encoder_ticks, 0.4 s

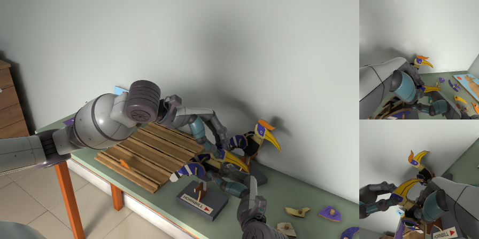R joints 39 31 -4 117 81 -43 57, 696 -135 137, 9 100 -1, 99 -9 -14, 1, tips 21 44 153, 33 63 155, 9 68 154. L joints 89 23 -49 121 38 -82 86, 693 -137 226, 5 -64 -77, -100 -2 -5, 6, tips 22 -44 153, 34 -71 154, 8 -71 154. Torso joints 347. Base. Camera 115 -422 697, 70 51 -51, 59 -80 1
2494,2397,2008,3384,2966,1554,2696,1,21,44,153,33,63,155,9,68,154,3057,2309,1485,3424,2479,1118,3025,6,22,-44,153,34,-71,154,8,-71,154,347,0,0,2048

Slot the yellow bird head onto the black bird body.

2494,2397,2008,3384,2966,1554,2697,0,24,60,148,31,53,150,8,61,151,3060,2308,1487,3424,2482,1113,3025,9,22,-43,153,34,-73,154,9,-72,154,347,0,0,2048
